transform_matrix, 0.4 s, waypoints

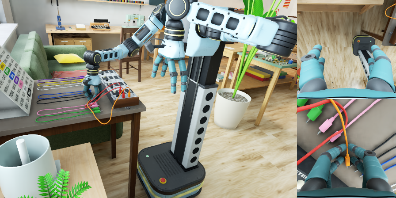R 524 -112 17, 5 6 -100, 79 -62 0, 0, tips 19 -6 133, 19 10 133, -19 17 131, -19 -14 131. L 365 363 291, 0 0 -100, 0 -100 0, 112, tips 19 66 131, 19 -66 131, -19 -66 131, -19 66 131. Base. Camera 699 867 525, -42 -79 -46, -90 43 8
right matrix: 0.614 0.788 0.054 0.524 0.785 -0.616 0.065 -0.112 0.084 0.003 -0.996 0.017; gripper: 0.000; thumb: 0.019 -0.006 0.133; index: 0.019 0.010 0.133; middle: -0.019 0.017 0.131; ring: -0.019 -0.014 0.131
left matrix: 1.000 0.000 0.000 0.365 0.000 -1.000 -0.002 0.363 0.000 0.002 -1.000 0.291; gripper: 0.112; thumb: 0.019 0.066 0.131; index: 0.019 -0.066 0.131; middle: -0.019 -0.066 0.131; ring: -0.019 0.066 0.131
base: 0.000 0.000 0.000

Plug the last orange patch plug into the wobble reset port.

right matrix: 0.614 0.787 0.058 0.525 0.783 -0.617 0.075 -0.113 0.095 0.000 -0.995 0.012; thumb: 0.019 0.013 0.121; index: 0.019 -0.018 0.116; middle: -0.019 -0.008 0.119; ring: -0.019 0.010 0.119
left matrix: 1.000 0.000 -0.001 0.368 0.000 -1.000 -0.001 0.362 -0.001 0.001 -1.000 0.291
